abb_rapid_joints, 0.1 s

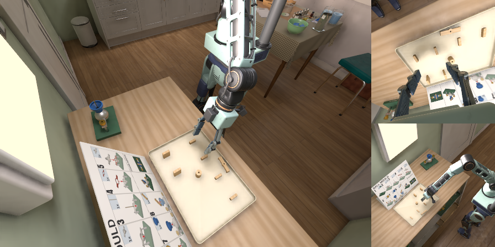R joints -36 43 19 99 -48 39 92, 448 386 124, 31 -3 -95, 10 100 0, 80. Torso joints 454. Base. Camera 698 635 695, -33 -49 -80, -85 53 3
MoveAbsJ [-35.7,43.1,19.2,98.6,-47.8,38.9,92.3], vmax, fine, tool0;
g_MoveTo 80.3;
Set_torso [454.2];
Set_base [0.0,0.0,0.0];

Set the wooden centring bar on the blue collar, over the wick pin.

MoveAbsJ [-40.2,47.7,20.6,93.8,-48.2,41.7,97.2], vmax, fine, tool0;
Set_base [-0.1,0.1,0.0];
